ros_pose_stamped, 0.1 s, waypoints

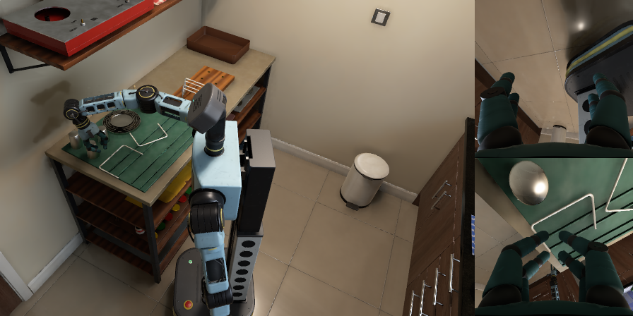R 548 -310 962, -32 -1 -95, -79 -55 27, 13, tips 19 -15 131, 19 15 131, -19 15 131, -19 -14 131. L -63 328 450, -31 -5 -95, 70 -68 -19, 112, tips 19 66 131, 19 -66 131, -19 -66 131, -19 66 131. Base. Camera 97 857 2128, -10 -69 -72, -99 5 10
right_pose: {position: {x: 0.5484, y: -0.3099, z: 0.9621}, orientation: {x: 0.868, y: -0.468, z: -0.142, w: 0.080}}
right_gripper: {position: 0.0134}
right_thumb: {thumb_x: 0.0186, thumb_y: -0.0148, thumb_z: 0.1310}
right_index: {index_x: 0.0186, index_y: 0.0149, index_z: 0.1309}
right_middle: {middle_x: -0.0186, middle_y: 0.0146, middle_z: 0.1312}
right_ring: {ring_x: -0.0186, ring_y: -0.0145, ring_z: 0.1310}
left_pose: {position: {x: -0.0634, y: 0.3280, z: 0.4500}, orientation: {x: -0.904, y: -0.396, z: 0.156, w: 0.039}}
left_gripper: {position: 0.1117}
left_thumb: {thumb_x: 0.0186, thumb_y: 0.0661, thumb_z: 0.1310}
left_index: {index_x: 0.0186, index_y: -0.0661, index_z: 0.1310}
left_middle: {middle_x: -0.0186, middle_y: -0.0661, middle_z: 0.1310}
left_ring: {ring_x: -0.0186, ring_y: 0.0661, ring_z: 0.1310}
base: {forward: 0.0000, left: 0.0000, turn_left: 0.000}

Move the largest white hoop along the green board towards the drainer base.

right_pose: {position: {x: 0.5391, y: -0.3257, z: 0.9639}, orientation: {x: 0.789, y: -0.590, z: -0.149, w: 0.085}}
right_gripper: {position: 0.0142}
right_thumb: {thumb_x: 0.0186, thumb_y: -0.0149, thumb_z: 0.1308}
right_index: {index_x: 0.0186, index_y: 0.0152, index_z: 0.1309}
right_middle: {middle_x: -0.0186, middle_y: 0.0146, middle_z: 0.1310}
right_ring: {ring_x: -0.0186, ring_y: -0.0146, ring_z: 0.1308}
left_pose: {position: {x: -0.0639, y: 0.3278, z: 0.4499}, orientation: {x: -0.905, y: -0.395, z: 0.156, w: 0.034}}
base: {forward: -0.0001, left: 0.0000, turn_left: 0.000}
